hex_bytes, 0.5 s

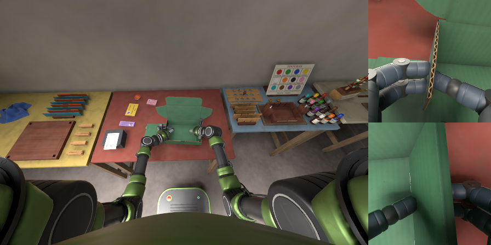R 109 857 456, 9 86 50, 100 -7 -6, 23, tips 0 -21 125, 12 19 129, -12 18 129. L -126 844 486, 11 51 86, 99 -5 -9, 0, tips 0 7 129, 12 -7 130, -12 -8 130. Base. Camera 881, 0 85 52, 100 0 0

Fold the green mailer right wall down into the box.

7ED849822800800800F298007DD83080081D82980081D827800800800800800800FF4800800800800800800800800800800800800
